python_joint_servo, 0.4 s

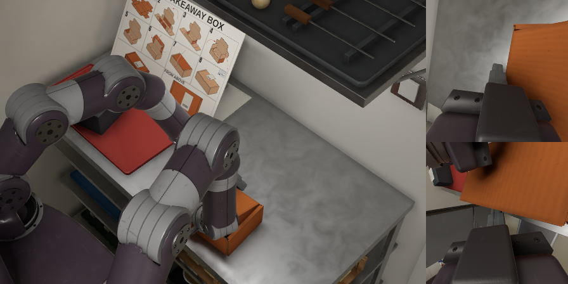R joints -14 38 27 114 -58 -42 61, 401 25 90, 22 64 -74, 27 -77 -58, 0. L joints -10 43 37 74 -81 -23 4, 559 18 60, 38 -45 -81, -92 -7 -39, 0. Torso joints 802. Base. Camera -165 -621 1311, 46 47 -75, 71 -71 0
right.servo_j([-0.246, 0.669, 0.465, 1.985, -1.006, -0.728, 1.062])
right.gripper.move(0.000)
left.servo_j([-0.168, 0.759, 0.653, 1.289, -1.410, -0.396, 0.069])
left.gripper.move(0.000)
torso.move(0.802)
base.move(0.000, 0.000, 0.000)

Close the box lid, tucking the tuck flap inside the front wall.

right.servo_j([-0.253, 0.641, 0.489, 2.019, -0.973, -0.743, 1.027])
left.servo_j([-0.181, 0.641, 0.884, 1.183, -1.134, -0.397, -0.224])
left.gripper.move(0.004)
